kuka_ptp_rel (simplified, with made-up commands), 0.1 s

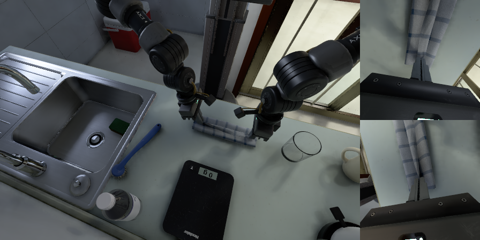R joints 81 4 -109 74 -47 4 71, 541 48 829, 0 38 -93, 100 1 0, 2. L joints 89 27 -120 90 -60 0 63, 538 246 826, 0 0 -100, -100 -1 0, 1. Torso joints 763. Camera 879 106 1379, -48 -20 -85, -34 94 -3

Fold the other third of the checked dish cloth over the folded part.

R: PTP_REL {A1 -0.04, A2 0.04, A3 0.01, A4 0.06, A5 0.03, A6 -0.04, A7 0.00}
R: GRIP(26.1)
L: GRIP(25.9)
